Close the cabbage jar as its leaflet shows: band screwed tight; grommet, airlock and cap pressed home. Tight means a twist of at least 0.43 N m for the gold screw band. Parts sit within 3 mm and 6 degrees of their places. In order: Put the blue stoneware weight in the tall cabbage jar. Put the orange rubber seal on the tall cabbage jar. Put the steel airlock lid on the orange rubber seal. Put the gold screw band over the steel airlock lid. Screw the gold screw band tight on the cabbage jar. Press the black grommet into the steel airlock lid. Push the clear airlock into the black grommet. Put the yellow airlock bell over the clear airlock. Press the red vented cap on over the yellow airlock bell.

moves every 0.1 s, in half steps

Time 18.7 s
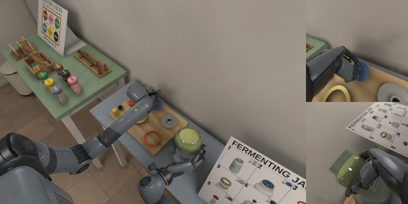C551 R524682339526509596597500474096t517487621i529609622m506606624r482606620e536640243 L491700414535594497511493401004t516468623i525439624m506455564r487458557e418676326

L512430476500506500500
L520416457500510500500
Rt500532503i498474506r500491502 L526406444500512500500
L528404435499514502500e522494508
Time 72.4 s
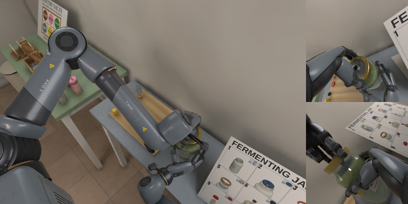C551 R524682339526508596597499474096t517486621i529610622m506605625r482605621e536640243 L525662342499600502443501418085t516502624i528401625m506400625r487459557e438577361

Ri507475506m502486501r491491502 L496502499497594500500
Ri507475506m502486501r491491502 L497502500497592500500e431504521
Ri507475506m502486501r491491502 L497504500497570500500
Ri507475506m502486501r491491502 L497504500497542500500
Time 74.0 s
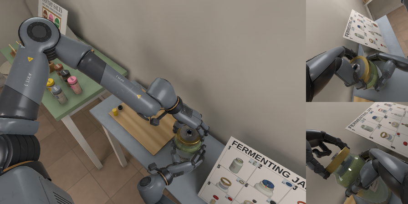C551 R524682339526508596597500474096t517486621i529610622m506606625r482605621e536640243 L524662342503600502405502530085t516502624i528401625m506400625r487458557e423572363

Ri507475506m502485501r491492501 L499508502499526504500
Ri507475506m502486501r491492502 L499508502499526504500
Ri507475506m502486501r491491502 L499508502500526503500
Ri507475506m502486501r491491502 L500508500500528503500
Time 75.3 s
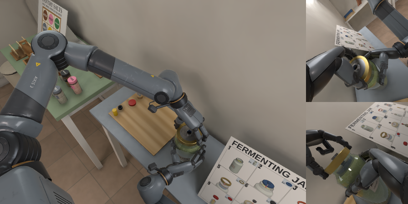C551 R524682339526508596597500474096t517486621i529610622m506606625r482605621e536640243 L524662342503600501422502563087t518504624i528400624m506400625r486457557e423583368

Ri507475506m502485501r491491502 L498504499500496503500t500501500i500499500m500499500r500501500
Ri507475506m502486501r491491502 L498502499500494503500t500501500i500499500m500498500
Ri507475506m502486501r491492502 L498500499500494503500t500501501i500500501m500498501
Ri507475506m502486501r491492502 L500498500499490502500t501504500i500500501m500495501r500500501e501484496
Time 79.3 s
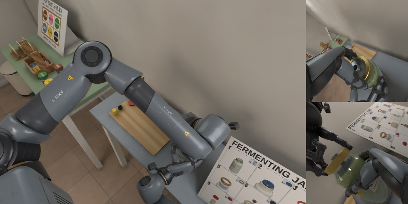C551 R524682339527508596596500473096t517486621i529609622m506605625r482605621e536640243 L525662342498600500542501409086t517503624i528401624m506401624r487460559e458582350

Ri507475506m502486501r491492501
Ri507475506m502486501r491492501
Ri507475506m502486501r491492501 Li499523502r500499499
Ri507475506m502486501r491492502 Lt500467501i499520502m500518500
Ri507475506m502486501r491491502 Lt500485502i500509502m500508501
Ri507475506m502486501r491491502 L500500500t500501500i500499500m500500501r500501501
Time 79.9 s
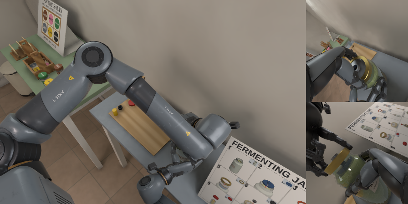C551 R524682339527508596596499473096t517486621i529609622m506605625r482604621e536640243 L525662342498600500542501409087t517504624i528400624m506400625r487458557e458582350

Ri507475506m502486501r491492502 L500498500m500499500
Ri507475506m502486501r491492502 Lt500501500i500499500m500499500
Ri507475506m502486501r491492502 L500496500500502500500t499500500i500499500m500498499
Ri507475506m502486501r491492502 L500494500t500502499i500497500m500497499
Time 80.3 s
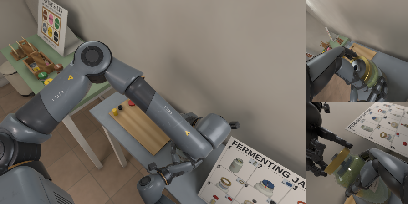C551 R524682339527508596596500473096t517486621i529609622m506605625r482604621e536640243 L525662342498600500541501409093t517507624i529398624m506398624r487459558e458582350

Ri507476506m502486501r491492502 L500486500t500505499i500497500m500494500r500500504
Ri507476506m502486501r491492501 L500476500t500506498i500496499r500501506
Ri507475506m502486501r491492501 L500464500t500504499r500501506
Ri507475506m502486501r491492502 L500456500r500500504
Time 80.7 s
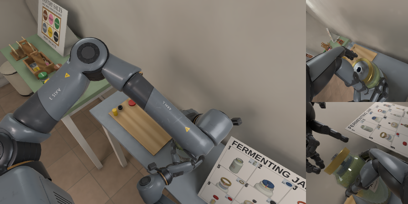C551 R524682339527508596596500473096t517486621i529609622m506605625r482604621e536640243 L525655342498600500540501409096t517513622i529396624m506393624r487460564e457580350

Ri507476506m502486501r491491502 L500466500i500498499r500500503
Ri507476506m502486501r491491502 Li500498499
Ri507476506m502486501r491492502 L502498501r500500501
Ri507476506m502486501r491492502
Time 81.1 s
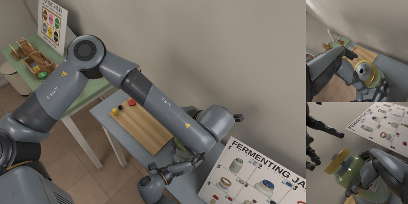C551 R524682339527508596596500473096t517486621i529609622m506605625r482604621e536640243 L525652342498600500541501409096t517513622i529398625m506392624r487460567e456578350

Ri507476506m502486501r491492502
Ri507476506m502486501r491492501 Lm500503500
Ri507476506m502486501r491492501 Lm500520498
Ri507476506m502486501r491492502 Lm500548484
Ri507476506m502486501r491491502 Li500497499m500555461
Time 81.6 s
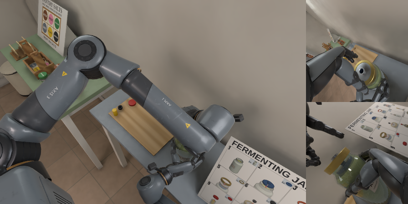C551 R524682339527508596596500473096t517486621i529609622m506605625r482604621e536640243 L525652342498600500541501409088t517513622i529398625m506419621r487460567e456578350

Ri507476506m502486501r491491502 Lm500538456
Ri507476506m502486501r491492502 Lm500514470
Ri507476506m502486501r491492502
Ri507476506m502486501r491492502 Lm500500496
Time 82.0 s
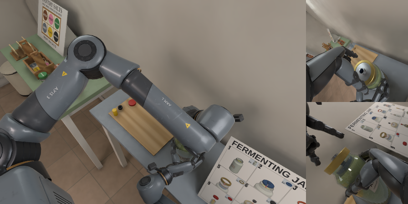C551 R524682339527508596596500473096t517486621i529609622m506605625r482604621e536640243 L525652342498600500541501409070t517513622i529397624m506456577r487460567e456578350

Ri507476506m502486501r491492502 Lt500499500i500501500
Ri507476506m502486501r491492501 L484494513t500494502i499506501m500500499
Ri507476506m502486501r491492501 L460488532500498497500t500489501i499510500e457480524
Ri507476506m502486501r491492501 L433482553502496494500t500485501i499508499
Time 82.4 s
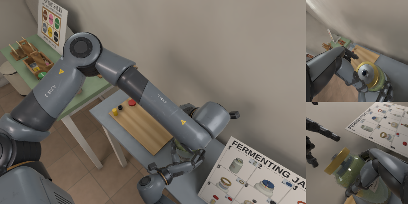C551 R524682339527508596596500473096t517486621i529609622m506605625r482604621e536640243 L521651345499600501541501409060t517507624i528405627m506456575r487460567e452576353

Ri507476506m502486501r491491502 L414482566502494494500t500488500
Ri507476506m502486501r491491502 L403488576501494496500t500489500i499506499
Ri507476506m502486501r491491502 L399498578501494496500t500488500i499511500
Ri507476506m502486501r491491502 L399512578502494494500t500488500i499512500e382502532
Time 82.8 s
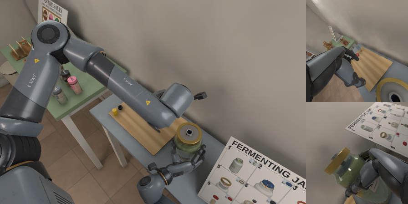C551 R524682339527508596596499473096t517486621i529609622m506605625r482604621e536640243 L501648361504600502545500411038t517491624i527416625m506456575r487460567e428573363

Ri507476506m502486501r491491502 L401522576502492494500t500490500i499511500e384508524
Ri507476506m502486501r491492502 L402532575501492493500t500496499i499505499m500500499r500500499e386518515
Ri507476506m502486501r491492502 L402542575502492491500t500505500i500501500m500501500r500499500
Rt499531503i507476506m502486501r491492502 L404550572504492493500t500501500i500502500
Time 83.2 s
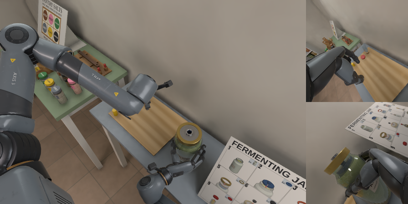C551 R524682339527508596596499473096t517486621i529609622m506605625r482604621e536640243 L479655377510599504550498413026t517483623i526425625m506456574r487460566e403577366

Ri507476506m502486501r491492502 L409556570504492493500t500495500i499506500
Ri507476506m502486501r491492502 L411562569504492493500t501480497i498518496m500500497r500500498
Ri507476506m502486501r491492502 L411566567502494494500t500498500i500499500m500499500r500501500
Ri507476506m502486501r491492502 L411566567502494494500
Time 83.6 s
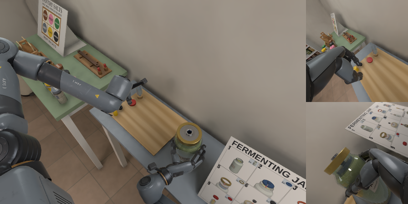C551 R524682339527508596596500473096t517486621i529609622m506605625r482604621e536640243 L460668392515599506554497416010t517473622i525436623m506456573r487459566e383584363

Ri507476506m502486501r491492502 L411566567504494493500
Ri507476506m502486501r491492501 L418566565504494493500
Rt500531503i507476506m502486501r491492501 L426568561502494491500t500501500
Ri507476506m502486501r491492501 L450566544502494494500
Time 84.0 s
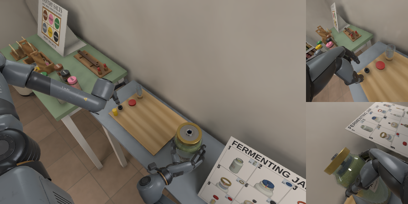C551 R524682339527508596596500473096t517486621i529609622m506605625r482604621e536640243 L442683406520598509558495418023t517481623i526427625m506456575r487460566e373588359

Ri507476506m502486501r491491502 L480562527
Ri507476506m502486501r491491502 L500542513
Ri507476506m502486501r491491502 L503516503500500500500
Ri507476506m502486501r491491502
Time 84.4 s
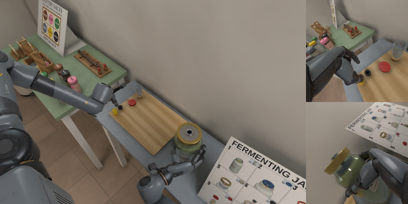C551 R524682339527508596596500473096t517486621i529609622m506605625r482604621e536640243 L439692410521597510559495419023t517481623i526427625m506456575r487460566e376590361

Ri507476506m502486501r491491502
Ri507476506m502486501r491492502 L502500501
Ri507476506m502486501r491492502
Ri507476506m502486501r491492502 L503506503
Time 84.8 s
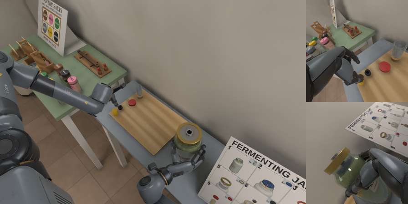C551 R524682339527508596596500473096t517486621i529609622m506605625r482604621e536640243 L439692410521597510559495419023t517481623i526427625m506456575r487460566e376590361

Ri507476506m502486501r491492502 L509526505
Ri507476506m502486501r491492502 L514546509e527526520
Ri507476506m502486501r491492502 L516554508
Ri507476506m502486501r491492502 L513552506
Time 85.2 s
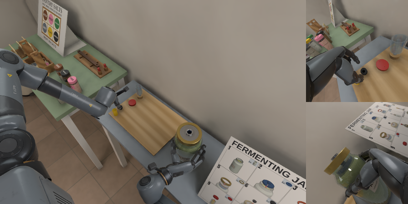C551 R524682339527508596596500473096t517486621i529609622m506605625r482604621e536640243 L441700412521597509559495419023t517481623i526427625m506456575r487460566e382594365

Ri507476506m502486501r491492502 L512538505
Ri507476506m502486501r491492501 L506526502
Ri507476506m502486501r491492501 L503512500
Ri507476506m502486501r491492501 L500504500
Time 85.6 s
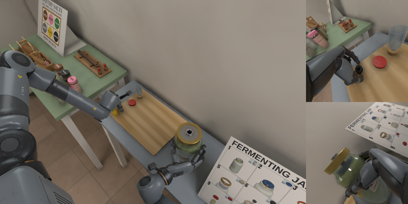C551 R524682339527508596596500473096t517486621i529609622m506605625r482604621e536640243 L443706412521597510559495419023t517481623i526427625m506456575r487460566e386597367

Ri507476506m502486501r491491502
Ri507476506m502486501r491491502 L500500500
Ri507476506m502486501r491491502 Lt500496500i500503500
Ri507476506m502486501r491491502 Lt500491500i499509500
Ri507476506m502486501r491491502 Lt500488500i499511500
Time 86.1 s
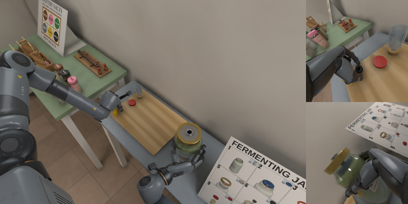C551 R524682339527508596596500473096t517486621i529609622m506605625r482604621e536640243 L443707412521597510559495419014t517475623i525433625m506456575r487460566e386597367

Ri507476506m502486501r491491502 Lt500499500i500501500
Ri507476506m502486501r491492502 Lt501494498i500506498m500500499r500499499
Ri507476506m502486501r491492502 Lt502487496i499513495m500500497r500500497
Ri507476506m502486501r491492502 Lt502481494i499519493
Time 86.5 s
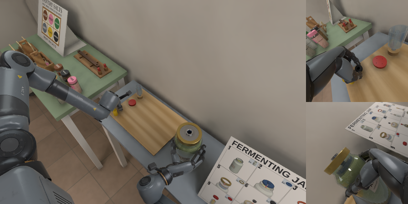C551 R524682339527508596596500473096t517486621i529609622m506605625r482604621e536640243 L443707412521597510559495419009t517471623i525436624m506456573r487460565e386597367

Ri507476506m502486501r491492502 Lm500500497r500500497
Ri507476506m502486501r491492502 Lt503483495i499517494m500500497r500500497
Ri507476506m502486501r491492502 Lm500500497r500500497
Ri507476506m502486501r491492502 Lt505483495m500500497r500500497
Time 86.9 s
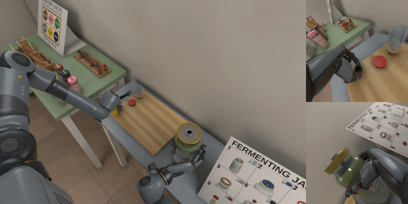C551 R524682339527508596596500473096t517486621i529609622m506605625r482604621e536640243 L443707412521597510559495419008t514470623i525437624m506456569r487460561e386597367

Ri507476506m502486501r491492502 Lm500500497r500500497
Ri507476506m502486501r491492501
Ri507476506m502486501r491492501 L500498500m500500497r500499498
Ri507476506m502486501r491492501 L500490500
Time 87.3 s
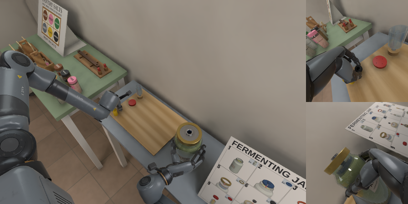C551 R524682339527508596596500473096t517486621i529609622m506605625r482604621e536640243 L443706412521597510559495419008t515471623i525437624m506456565r487459558e386597367

Ri507476506m502486501r491491502 L503478500
Ri507476506m502486501r491491502 L504466498m500499498r500499499
Ri507476506m502486501r491491502 L510456490500504500500
Ri507476506m502486501r491491502 L532448474500512500500
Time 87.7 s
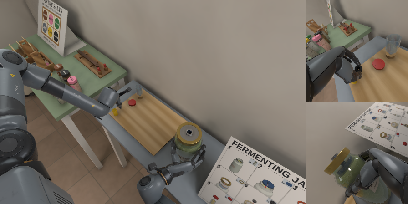C551 R524682339527508596596500473096t517486621i529609622m506605625r482604621e536640243 L445698411521597509557495418008t515470623i525437624m506455563r487458557e382594365

Ri507476506m502486501r491491502 L551442457500518500500
Ri507476506m502486501r491491502 L564442444500522500500
Ri507476506m502486501r491491502 L574444439500526500500
Ri507476506m502486501r491491502 L576444436500526500500
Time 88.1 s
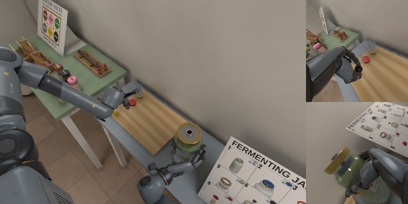C551 R524682339527508596596500473096t517486621i529609622m506605625r482604621e536640243 L459685398523597506542496409008t515471623i525437624m506455563r487458557e382592364

Ri507476506m502486501r491492502 L576444436500526500500t506482495r500499500e519484505
Ri507476506m502486501r491492502 L576444436500528500500e530484507
Ri507476506m502486501r491492502 L576444436499528502500
Ri507476506m502486501r491492502 L576446436499528502500
